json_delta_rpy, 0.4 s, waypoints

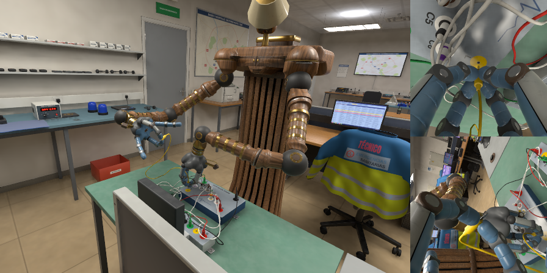R 667 -116 336, -21 95 -21, -40 -28 -87, 4, tips 0 -11 162, 121 0 175, -1 12 162, -123 0 175. L 552 -52 90, 11 -20 -97, 27 95 -17, 5, tips 0 12 178, 13 -1 178, 0 -13 178, -12 1 178. Base. Camera 1219 665 661, -70 -65 -30, -69 72 5

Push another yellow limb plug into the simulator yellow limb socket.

{"right": {"position": {"x": -0.1, "y": 0.0, "z": 0.1}, "grip": 0.00, "thumb": {"thumb_x": -1.0, "thumb_y": 12.9, "thumb_z": -11.1}, "index": {"index_x": -0.1, "index_y": 0.0, "index_z": 0.0}, "middle": {"middle_x": 2.1, "middle_y": -20.9, "middle_z": -17.9}, "ring": {"ring_x": -6.7, "ring_y": -0.1, "ring_z": -4.3}}, "left": {"position": {"x": 0.9, "y": -0.8, "z": -4.2}, "rotation": {"roll": 0.1, "pitch": 0.3, "yaw": -0.5}, "grip": 0.00, "thumb": {"thumb_x": 0.0, "thumb_y": -23.4, "thumb_z": -15.8}, "index": {"index_x": -34.0, "index_y": 0.3, "index_z": -26.0}, "middle": {"middle_x": -0.8, "middle_y": 34.0, "middle_z": -25.0}, "ring": {"ring_x": 33.0, "ring_y": -0.3, "ring_z": -24.9}}, "base": {"forward": 0.0, "left": -0.1, "turn_left": 0.0}}
